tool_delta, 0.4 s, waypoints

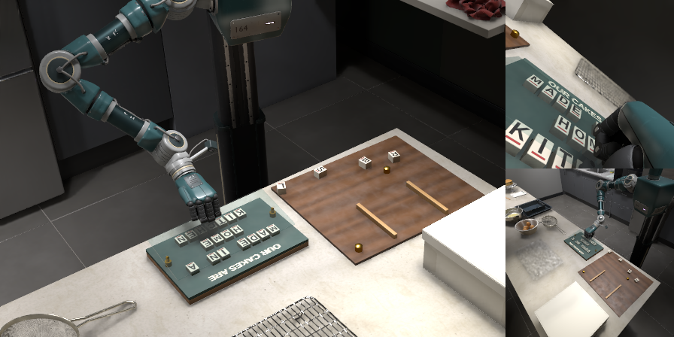R -182 1227 1539, 19 93 -32, 49 -37 -79, 0, tips 17 35 107, 21 42 64, 6 38 68, -10 40 66, -21 39 60. Base. Camera 1268, -4 57 82, 100 7 0

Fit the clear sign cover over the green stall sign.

R500497500503500500501t500501499i500500500m500500500r500500500l500500499
